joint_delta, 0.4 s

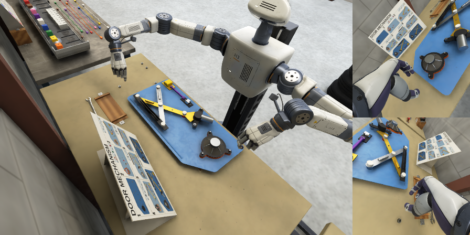R joints 97 60 -95 62 127 -79 -69, 598 -415 112, -1 1 -100, 36 93 1, 14, tips 15 26 124, 15 68 125, 7 43 74, -10 40 66, -21 39 59. L joints 59 87 -39 131 90 -71 21, 421 299 162, 0 -1 -100, -91 42 0, 47, tips 15 -16 124, 24 -78 125, 6 -78 125, -10 -41 66, -21 -39 60. Torso joints 617. Base. Camera 946 420 826, -43 -47 -77, -78 62 6

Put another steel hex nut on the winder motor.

R464478516375493492456501t500500500i500500500m500500500r500500499l500500500 L501500500500501499500499t500500500i500500500m500500500r500500500l500500500
